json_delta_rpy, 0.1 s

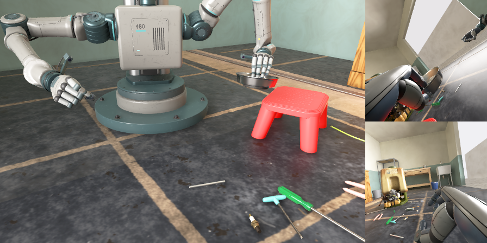R 498 -186 246, 24 83 -51, 90 1 43, 20, tips 17 20 105, 17 75 105, 6 36 87, -8 31 78, -18 33 70. L 305 375 227, 60 -33 -73, -64 34 -69, 0, tips 16 -42 121, 21 -56 121, 5 -55 122, -12 -58 119, -27 -65 108. Camera 1231 -62 505, -89 15 -42, 17 99 0

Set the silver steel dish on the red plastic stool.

{"left": {"position": {"x": -5.8, "y": 22.7, "z": -1.2}, "rotation": {"roll": 0.2, "pitch": 0.0, "yaw": 3.8}}}
